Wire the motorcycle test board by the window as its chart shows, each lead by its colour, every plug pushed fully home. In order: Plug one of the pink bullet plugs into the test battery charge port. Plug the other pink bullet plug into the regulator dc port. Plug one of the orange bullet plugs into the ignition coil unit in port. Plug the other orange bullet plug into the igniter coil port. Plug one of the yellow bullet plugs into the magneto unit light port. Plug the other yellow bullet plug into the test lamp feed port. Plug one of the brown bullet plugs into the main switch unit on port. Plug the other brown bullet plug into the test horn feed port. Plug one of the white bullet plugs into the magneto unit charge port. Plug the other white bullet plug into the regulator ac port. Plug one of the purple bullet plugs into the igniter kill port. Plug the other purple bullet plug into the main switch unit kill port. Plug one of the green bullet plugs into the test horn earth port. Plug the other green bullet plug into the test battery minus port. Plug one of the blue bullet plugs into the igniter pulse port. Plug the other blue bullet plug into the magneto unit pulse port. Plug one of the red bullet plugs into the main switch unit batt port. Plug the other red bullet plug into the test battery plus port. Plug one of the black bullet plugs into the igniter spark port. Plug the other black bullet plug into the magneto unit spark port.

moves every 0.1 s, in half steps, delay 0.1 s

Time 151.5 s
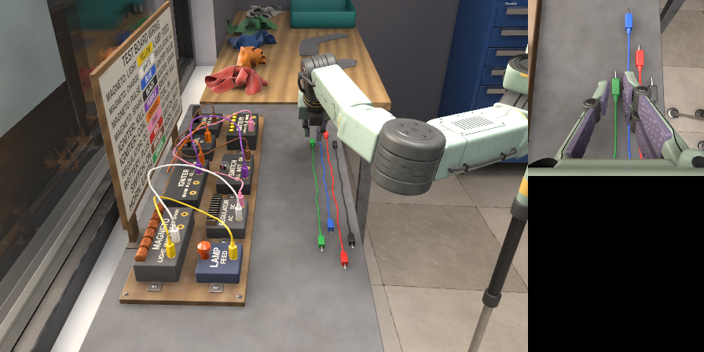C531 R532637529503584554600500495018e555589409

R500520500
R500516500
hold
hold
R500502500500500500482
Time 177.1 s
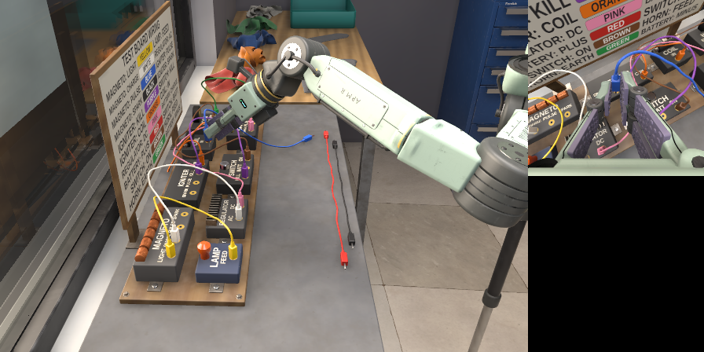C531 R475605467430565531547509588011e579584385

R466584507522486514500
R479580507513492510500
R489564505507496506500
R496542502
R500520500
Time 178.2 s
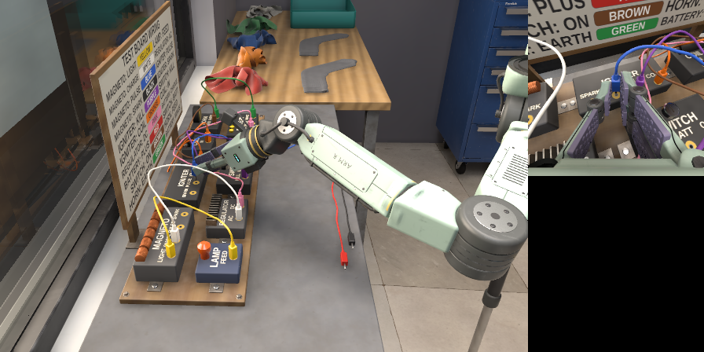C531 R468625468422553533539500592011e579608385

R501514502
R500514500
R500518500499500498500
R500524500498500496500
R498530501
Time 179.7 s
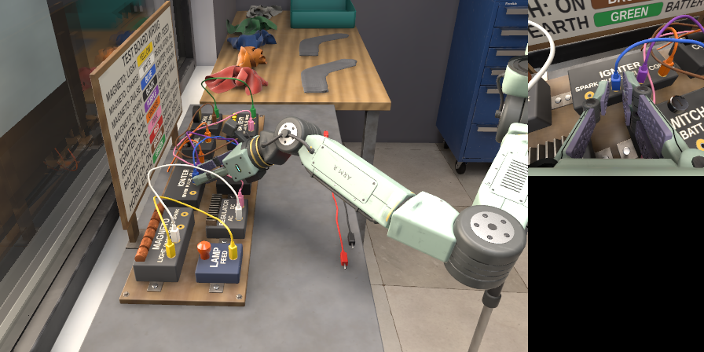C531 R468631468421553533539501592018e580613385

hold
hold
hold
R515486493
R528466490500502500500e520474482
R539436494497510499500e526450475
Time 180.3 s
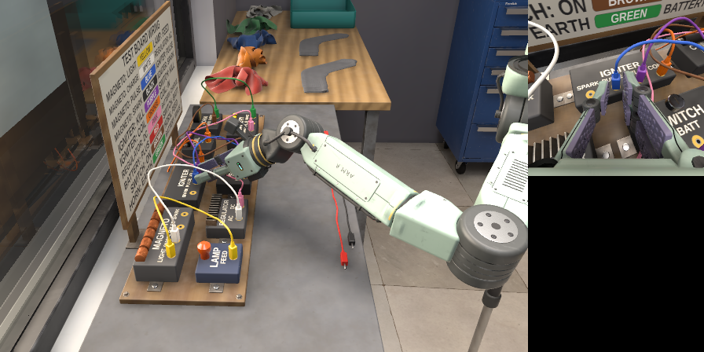C531 R470629467421553533539501592018e581612385

R540418502495520498500e521432479
R538418511493530499500
R538428520490536498500
R537436529490538498500
R538440536490538498500
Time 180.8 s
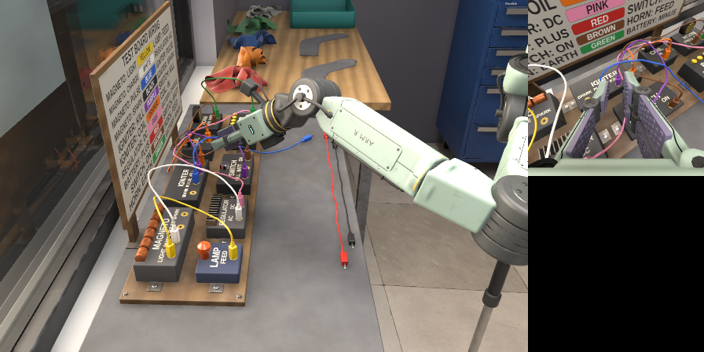C531 R481609470431556546559506581018e586596380

R540446541492538497500
R540452546492538497500
R542456549490538498500
R543460553490538498500
R542466556490538498500
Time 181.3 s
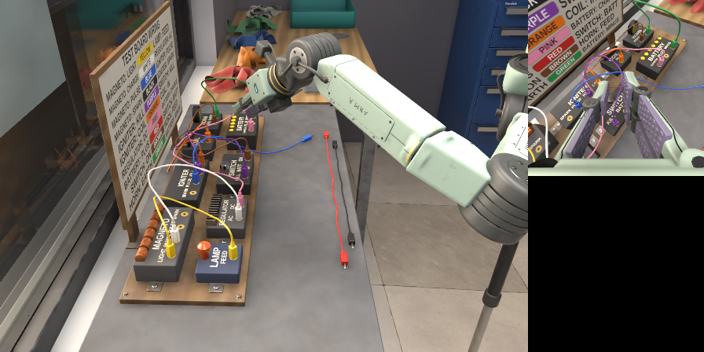C531 R493595483454563562585510552018e580589384

R542472560490538498500
R546478563490538498500
R546486563490538498500
R543492562491536500500
R542498564493538499500
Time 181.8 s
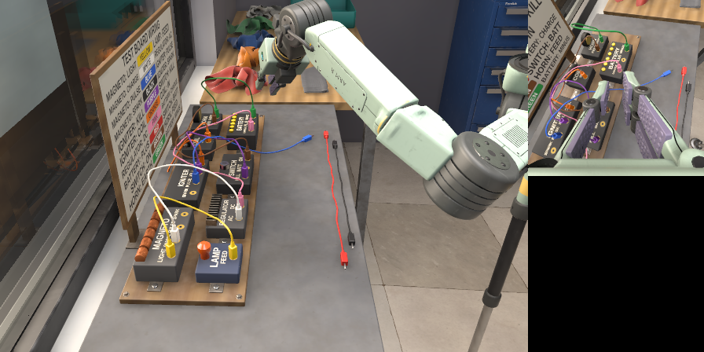C531 R504590498475569568597512523018e571585391

R543506566490538498500
R542512564490536498500
R541520563490536498500
R539528562490536498500
R535536559490536498500
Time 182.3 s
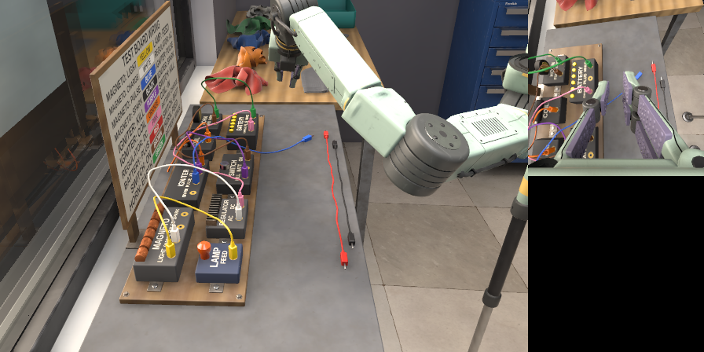C531 R515593515500575566599511487018e559584404

R536544556490538498500
R532550551492536497500
R528556547490536498500
R523564542490536498500
R521568537490536498500
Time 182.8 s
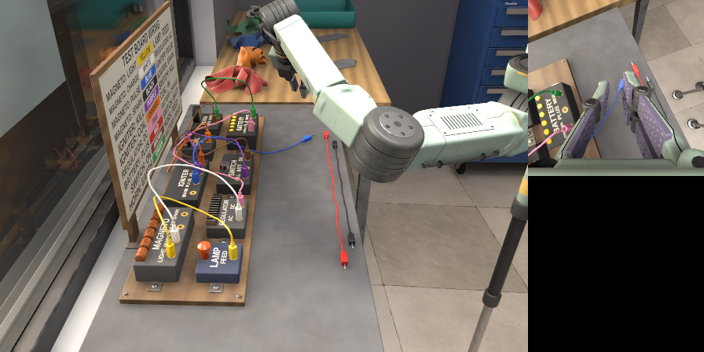C531 R524608530525581553587506451018e547589422

R516574530491538500500
R511578524491536500500
R507580516493528499500
R506580513495518498500
R503562507497510499500
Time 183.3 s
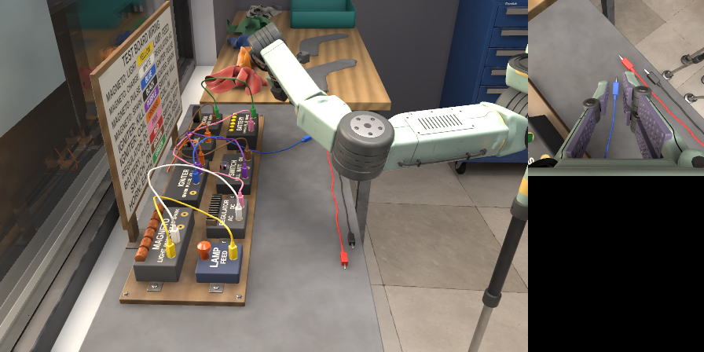C531 R527626536539583539570500429018e543596433

R501538502
R502516499
hold
hold
R498512501
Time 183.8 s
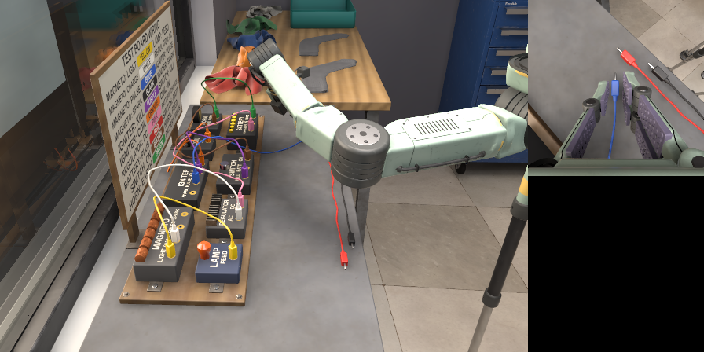C531 R527634537540583538568500427018e543600435

R500526500498498501500
R500530500
R500524500
R500518500
R500514500
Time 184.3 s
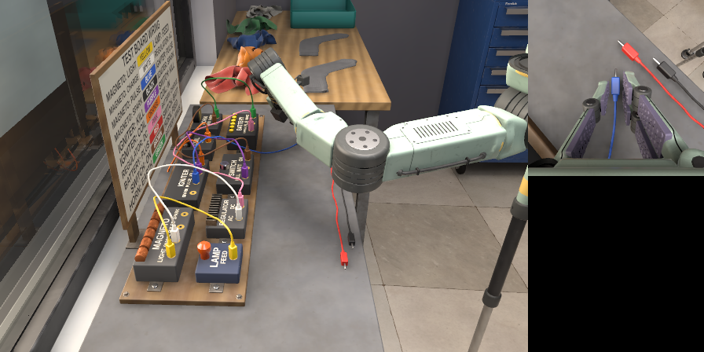C531 R527639537540584537569499428018e543603434

hold
hold
R499502498501500502482
hold
hold
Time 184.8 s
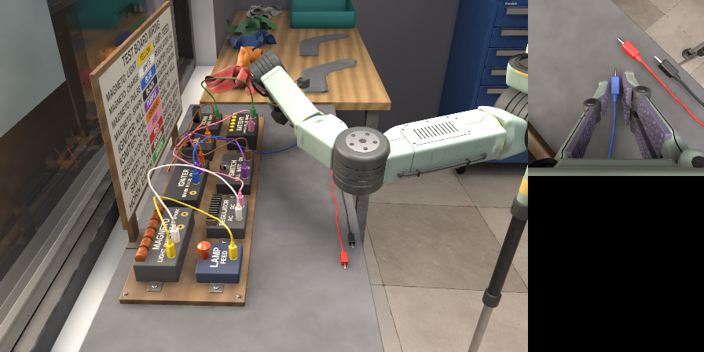C531 R527641536539584537569500428015e543604434

hold
hold
hold
hold
hold
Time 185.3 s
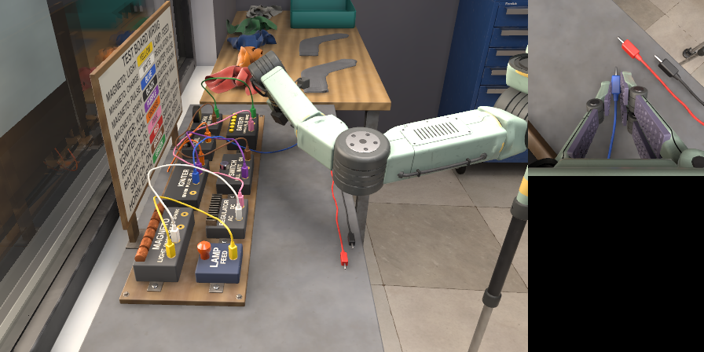C531 R527641536539584538569500428011e543604434

R500478500
R496452495499500503500
R488426479494504511500
R478412461487506519500
R469414446483508525500
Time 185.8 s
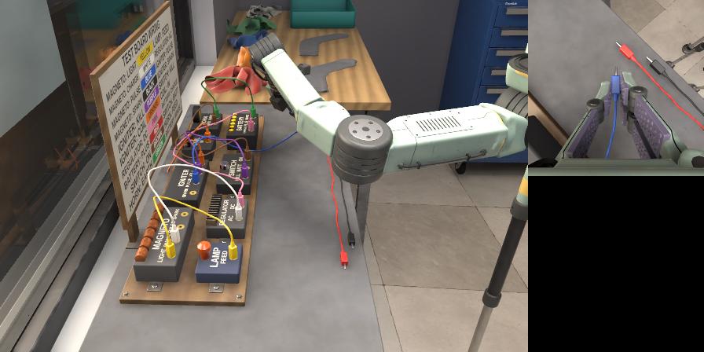C531 R525629533535587534568502427011e543598433

R460420435481508531500
R455434424482508532500
R452442416481510535500
R451454415480510533500
R448460414480508533500
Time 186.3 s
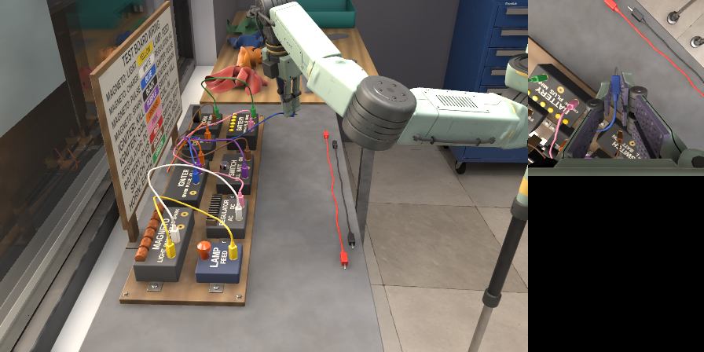C531 R514610514509598517560508421011e547578427

R447468412480508533500
R448472409480508533500
R448478407480508533500
R448482407482508532500
R445488406480508533500
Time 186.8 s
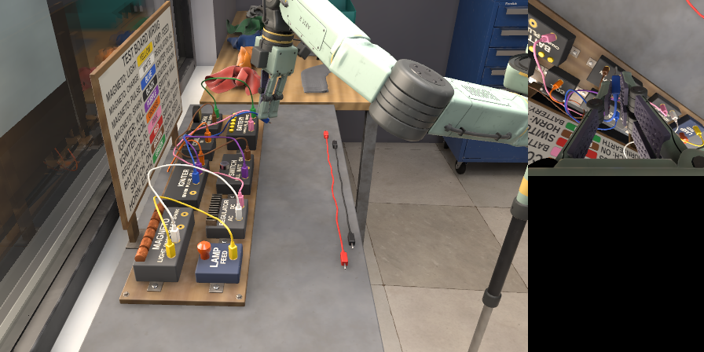C531 R500602489480598499551510415011e555568416

R446492408480508533500
R445498406480508533500
R445502402481510535500
R446508404481510535500
R446514404481508535500
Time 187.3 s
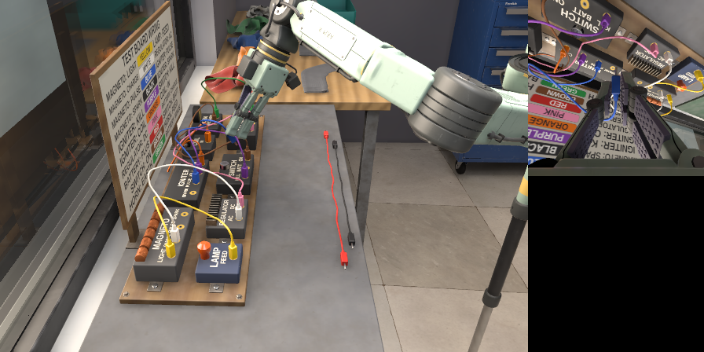C531 R485601463450585485541508409011e566566402

R445520406482508532500
R446526408482508532500e540534453
R448536409482508532500e540544453
R451548415482508532500
R461560432487506525500
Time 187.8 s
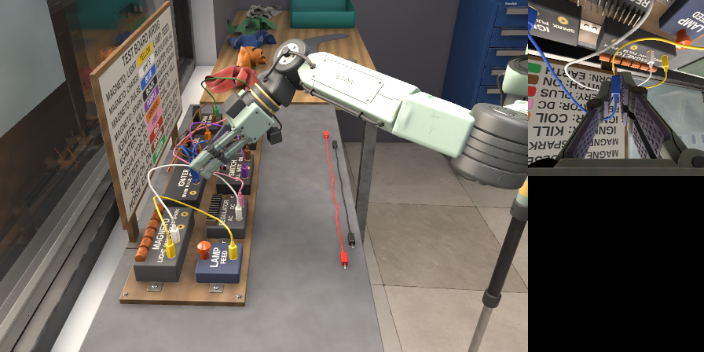C531 R471608438427563476533502406011e578573389

R472568451492504517500
R484558474
R495540494
R501522502
R501510502
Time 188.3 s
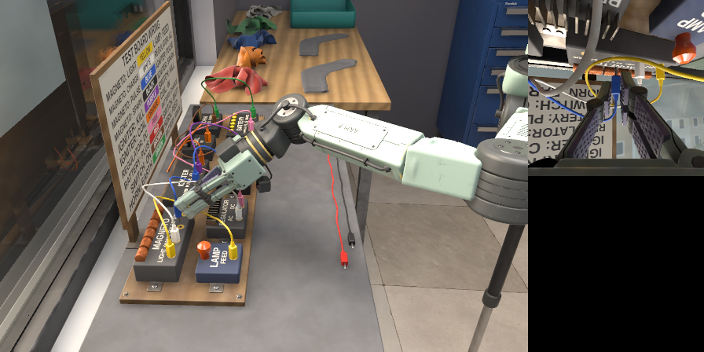C531 R466622429420554475530500405011e582583384

hold
hold
R501504502499500503500
R501510502
R500514500499500503500
R500514500
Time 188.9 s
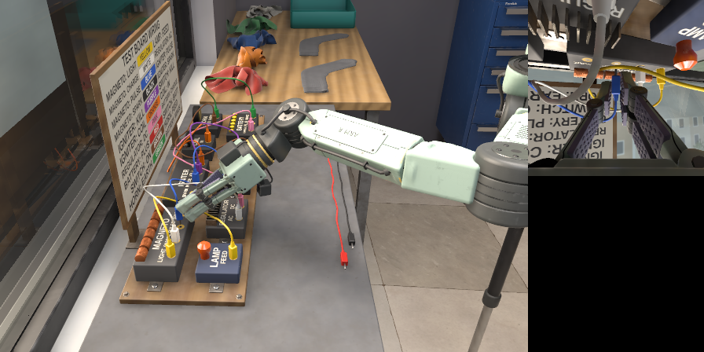C531 R466623430419553474530500405011e581584384

R500518500501500497500
R498522501
R497530499502500495500
R497532499
R498532501
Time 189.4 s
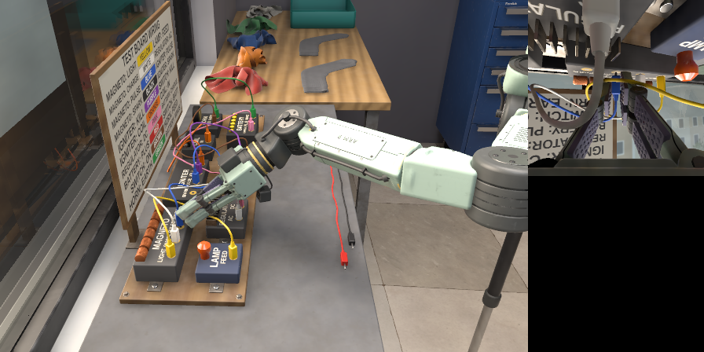C531 R466627430419553474530500405011e581587384

hold
hold
R500514500501500497500
R500506500502500499510
R500504500501500497507e503506497
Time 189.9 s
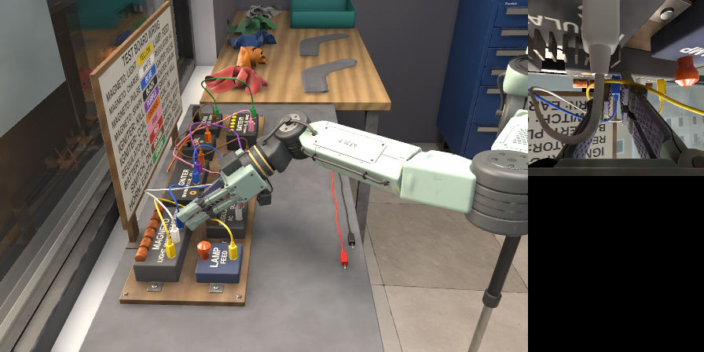C531 R466628430418552474530500405011e581587384

R500502500
hold
hold
hold
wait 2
R515484504
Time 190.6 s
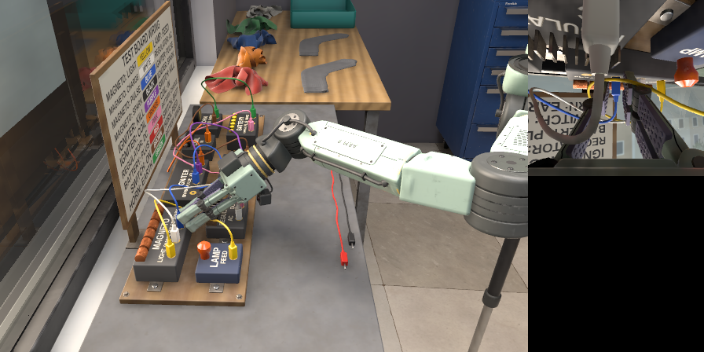C531 R466628430419553474530500405018e581588384

R530466508
R543440509504492498500
R550424504506480495500
R555424501507472492500
R563432498509468491500
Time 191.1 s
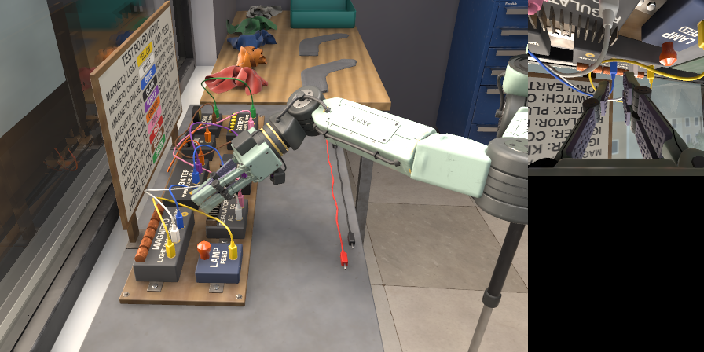C531 R476615431423555469539502408018e584577384

R570438495511464491500
R575448491511462491500e499464513
R580458488509462491500e502472510
R584466487511464491500
R587476483511464491500
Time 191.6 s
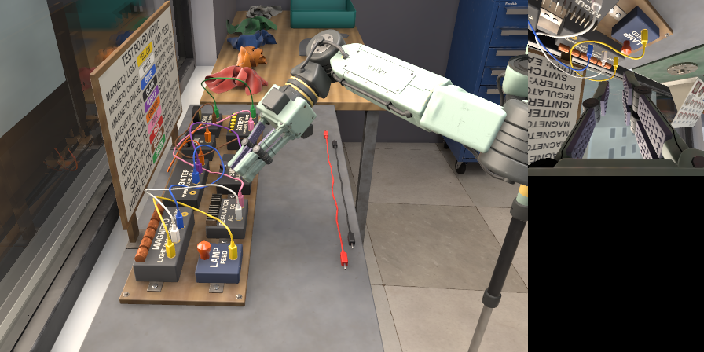C531 R494601430438563454564506423018e586569385

R588486482510462489500e523460503
R587502483510464489500e528456505
R586514481510464489500e529468500
R581530481511462491500e533466501
R576542484511462491500e528476499
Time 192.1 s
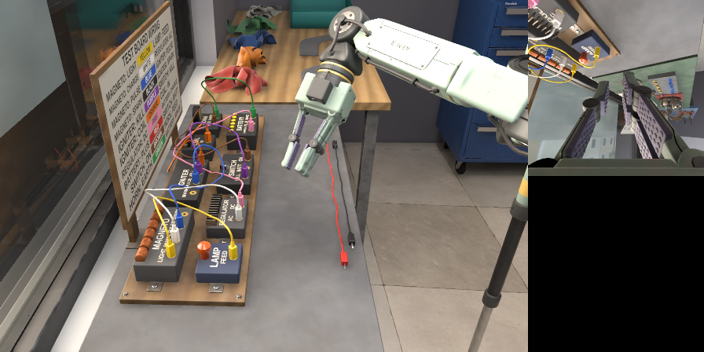C531 R517599425460573444585507448018e593561385

R568556485510464489500
R557570485510464489500
R543580489511464491500e494512496
R533586492511464491500e493500503
R522582495509472491500
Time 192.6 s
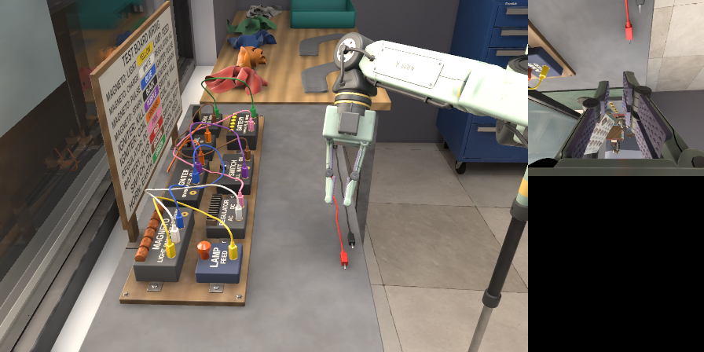C531 R534615421485581443598503479018e596560384

R514580496506480495500
R504560500504490498500
R503538501
R500516500
R500504500
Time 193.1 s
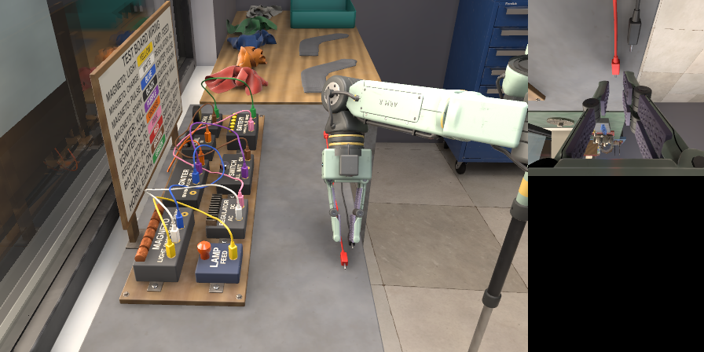C531 R537633421497584445600500495018e592565383

hold
hold
R500512500497500499500
R500524500496500500500
R499528503
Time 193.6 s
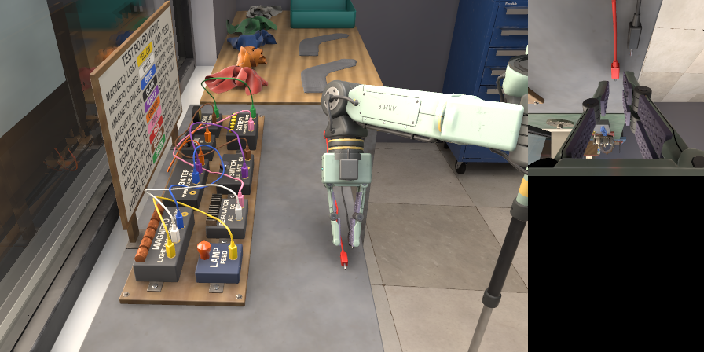C531 R537635421498583444600500495018e592566384

R500524500498500501500
R500518500
R500514500
R500508500
hold
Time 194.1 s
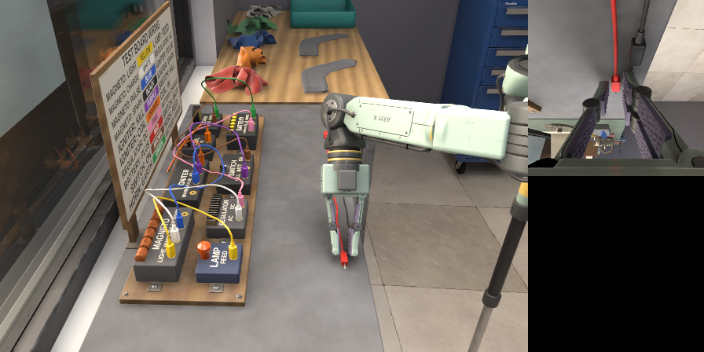C531 R537640421497582443600500495018e589568384

R500502500500500500482
hold
hold
hold
hold
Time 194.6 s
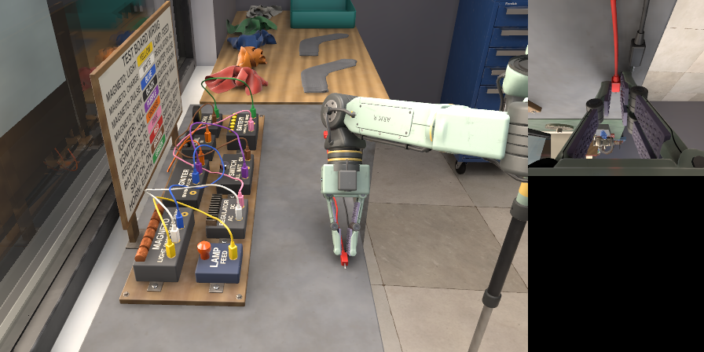C531 R537641421497582443600500495012e589568384

hold
hold
hold
hold
hold
R499482503503498501500
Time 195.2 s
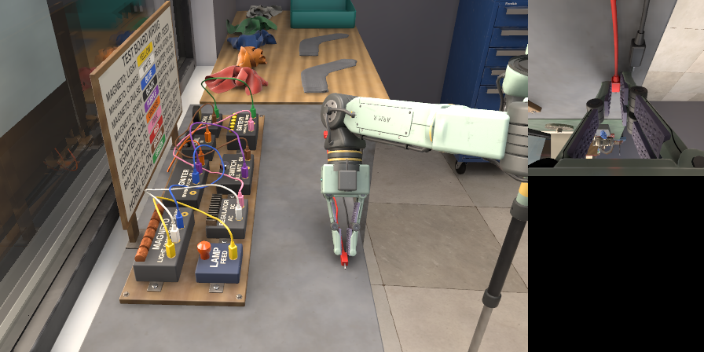C531 R537641421497582443600500495011e589568384

R498462505505496502500
R497448517512490508500
R493448529522484514500
R490454535527482516500
R487464539527482516500
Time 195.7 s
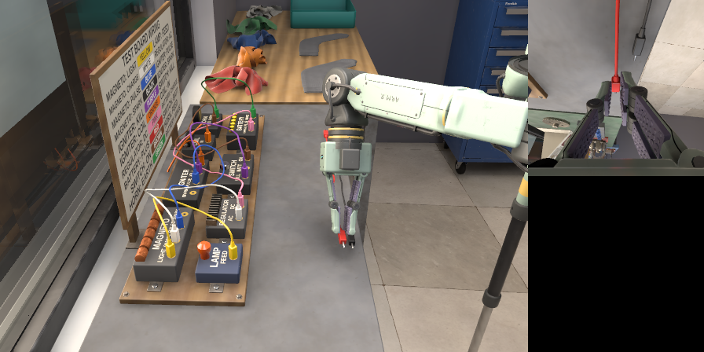C531 R535629426495589455599509506011e594565383

R484472542527482516500
R482478543527482516500
R480480544527480516500
R479484542527480516500
R478486543528482518500
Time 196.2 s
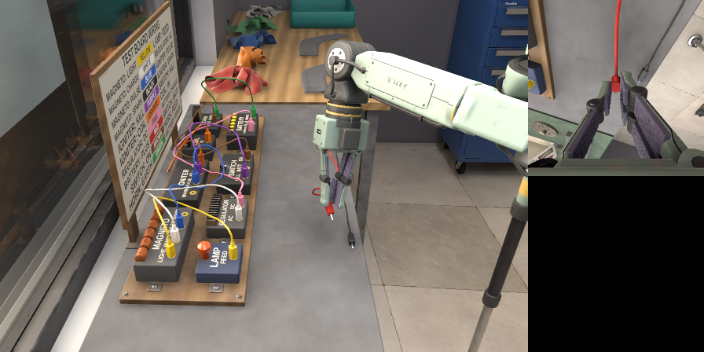C531 R530622438486596477594520528011e595569381

R479488542528482518500e499530492
R478490545528482518500
R474490545527482516500
R473492543527482516500
R473494543530480517500
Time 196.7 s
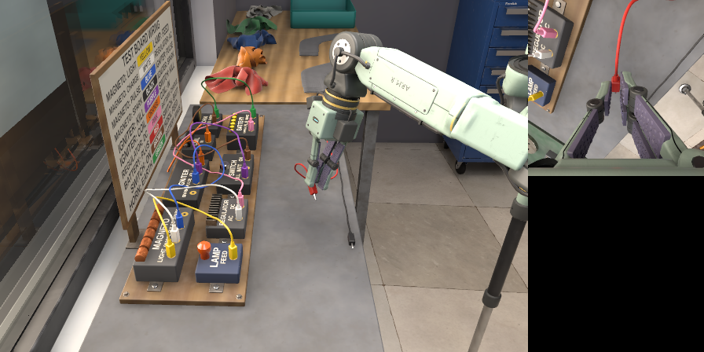C531 R525620448474597496585525546011e594574379

R473496543530480517500
R472496541528482518500
R471498539526482519500
R470500542528482518500
R470500540527482516500
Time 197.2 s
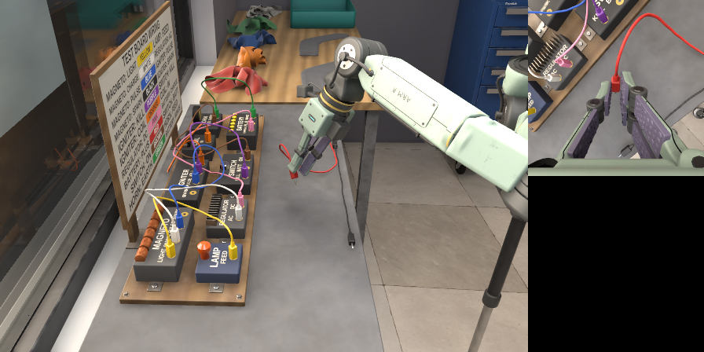C531 R516619461456589516569522569011e592584378

R468502541527482516500
R468502541528480518500
R467502539528480518500
R465504540528482518500
R465506540528482518500
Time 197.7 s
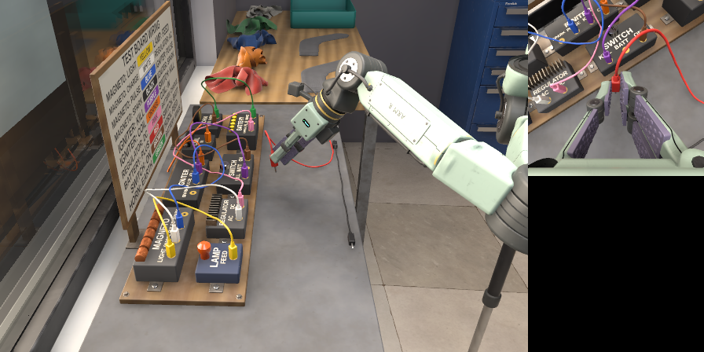C531 R508619471441577526554513583011e590591379

R464506538528482518500
R464508538525482517500
R456510539523484516500
R454512540519486513500
R469520525512492508500
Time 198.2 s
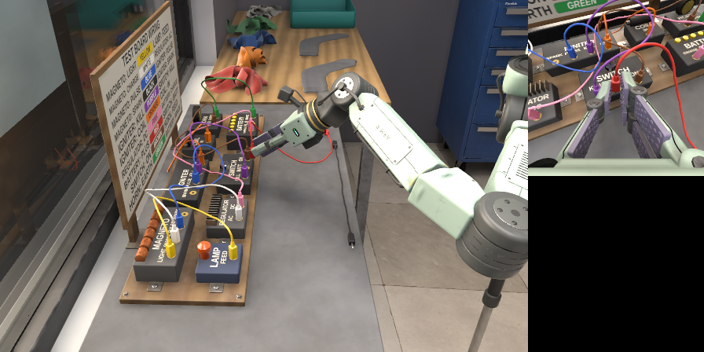C531 R497621481426560532540500592011e583605382

R489524509
R497516499
hold
R500502500
hold
hold
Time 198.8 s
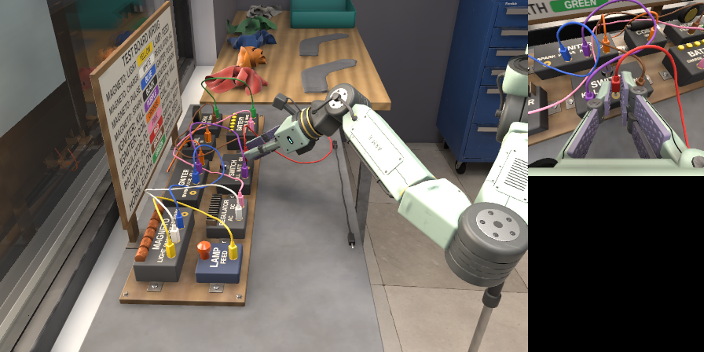C531 R495625483424557532537498593011e581611385

R500504500498500501500
R500508500
R501512502498500501500
R500514500
R500518500499500498500
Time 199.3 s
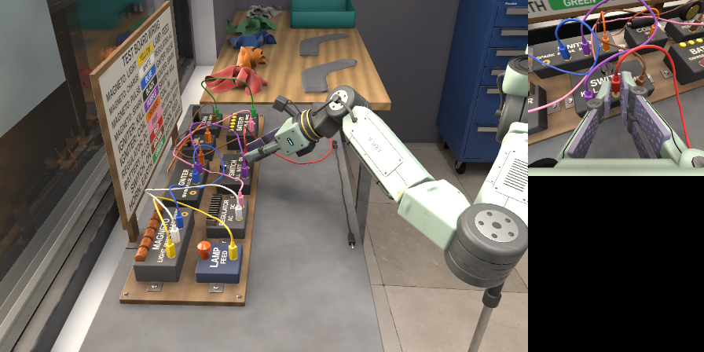C531 R495626483424557531537499593011e581612385

R500524500498500496500
R498530501498500495500
R498532501
R497530499
hold
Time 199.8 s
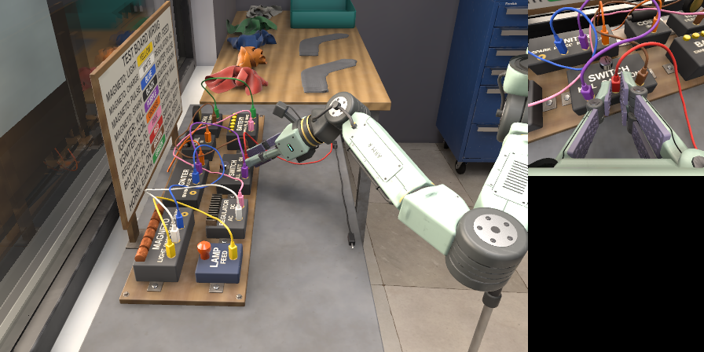C531 R495630484423556531538499593011e581615385

R498522501
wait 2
R498514501498498496500
R500508500499498498510
R500504500499500498507
hold
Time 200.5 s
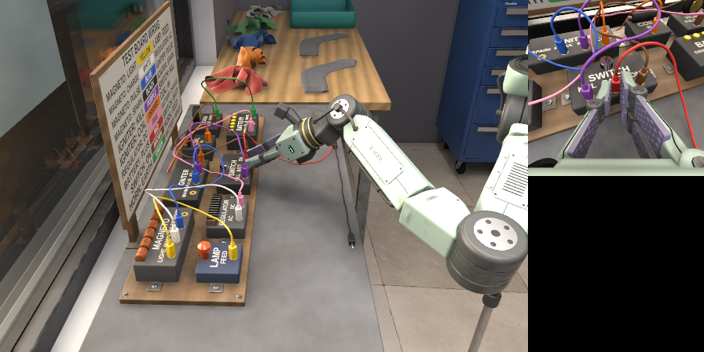C531 R495630484423555531537499593011e581615385

R500498500
hold
hold
hold
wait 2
R515484493
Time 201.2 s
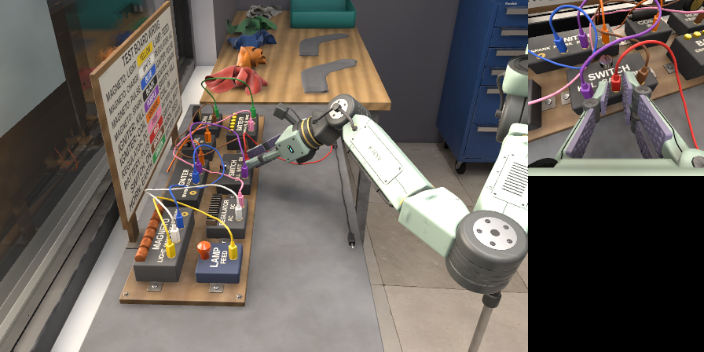C531 R495630483424556531537499593018e581615385

R533464490
R551442497498508496500e519450478
R563426509495518494500
R567422531490528493500
R565430552490532491500
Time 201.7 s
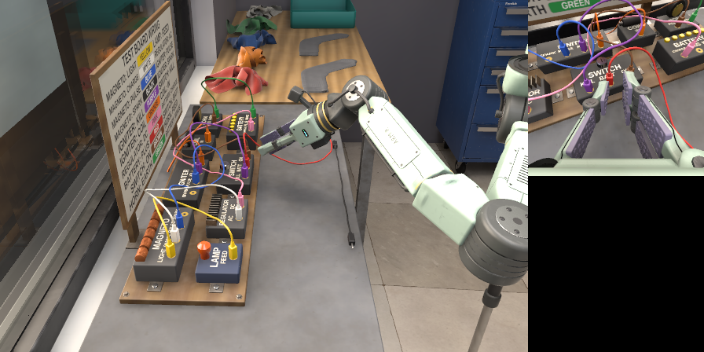C531 R505619483427558535543500590018e585605381

R562440569490534491500
R559448579490536491500
R559458588490536491500
R557468593490536491500
R555482598490536491500
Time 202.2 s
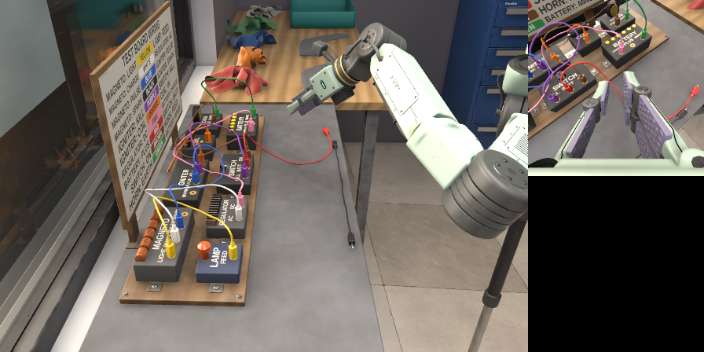C531 R523603504446568549570505571018e572586390

R553492599490536491500
R550508598490534491500
R549524594490534491500
R545542590490534491500
R539558583490534491500
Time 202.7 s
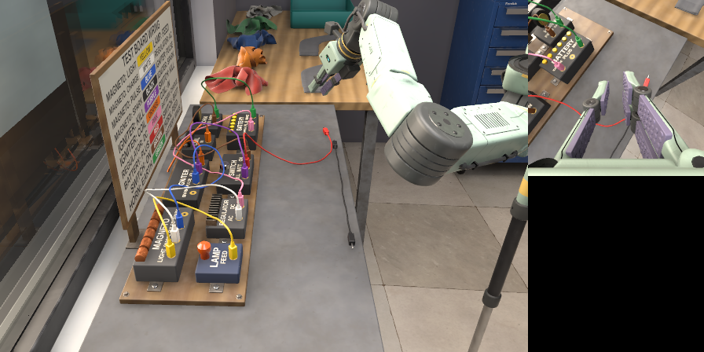C531 R535603527467577555588504547018e558580406

R533576573490534491500
R525588557492534493500
R516590535495526494500
R509586520496518495500
R504564509
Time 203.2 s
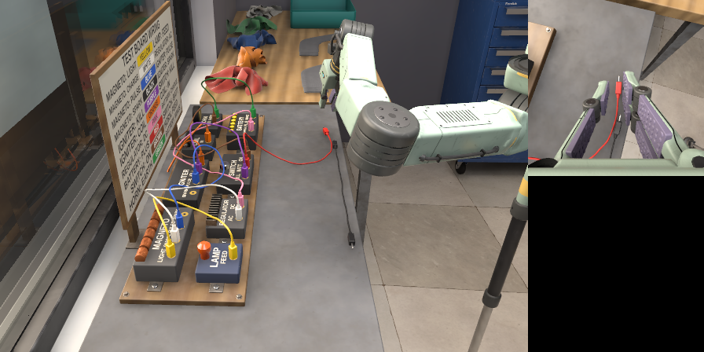C531 R543626545490583554598500518018e547590423

R501540502500502500500
R499518498
R500506500500500500500
hold
R500500500
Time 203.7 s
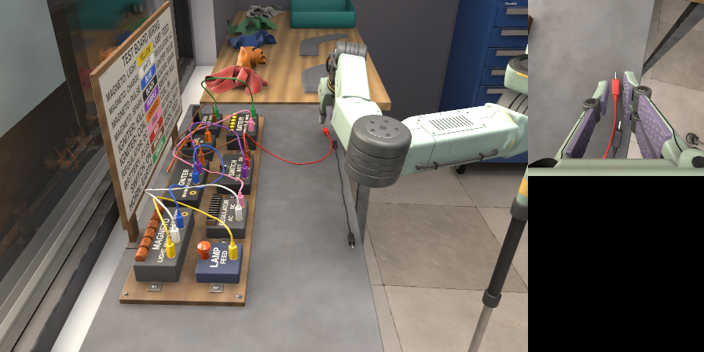C531 R544634546492584554599500515018e547593423

hold
R500512500
R500524500500498500500
R500528500
R500524500
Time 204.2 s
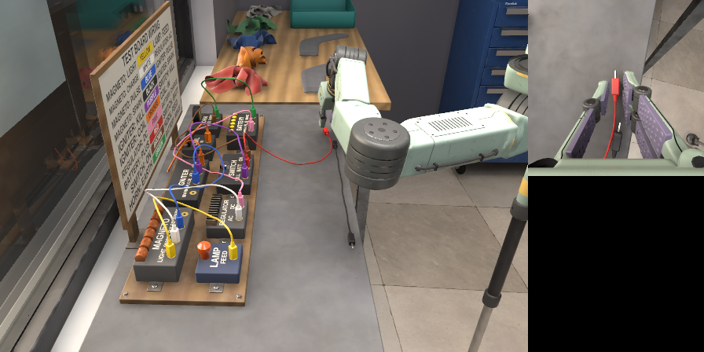C531 R544637546492584554599500516018e547594423

R500518500
R500514500
hold
hold
R500502500500500500482
hold
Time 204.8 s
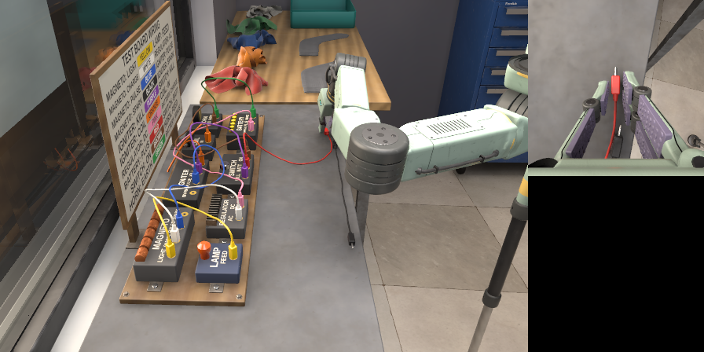C531 R544641546491584554599500516018e547596423

hold
hold
hold
hold
hold
